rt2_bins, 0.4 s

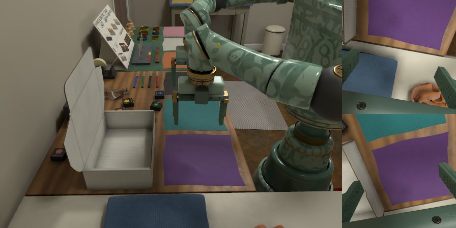R 475 -32 231, 0 0 -100, -99 12 0, 110. L 493 175 228, -1 1 -100, -99 12 1, 110. Base. Camera 627 744 648, -8 -82 -57, -99 11 0

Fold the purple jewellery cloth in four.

0 128 128 128 128 128 128 0 128 128 128 128 128 128 0 142 135 131
